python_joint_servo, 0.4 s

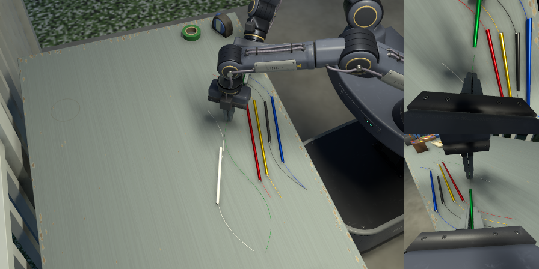R joints 32 24 10 122 80 32 33, 478 -208 25, 59 59 -54, 71 -71 0, 8. L joints -36 72 -14 39 -5 80 76, 586 -99 25, 0 1 -100, -71 71 0, 1. Torso joints 394. Camera 1057 714 1196, -25 -54 -80, -90 44 -2
right.servo_j([0.565, 0.423, 0.166, 2.133, 1.401, 0.565, 0.572])
right.gripper.move(0.008)
left.servo_j([-0.620, 1.265, -0.238, 0.673, -0.080, 1.394, 1.332])
left.gripper.move(0.001)
torso.move(0.394)

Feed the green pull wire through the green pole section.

right.servo_j([0.556, 0.422, 0.197, 2.168, 1.540, 0.513, 0.481])
right.gripper.move(0.006)
left.gripper.move(0.004)
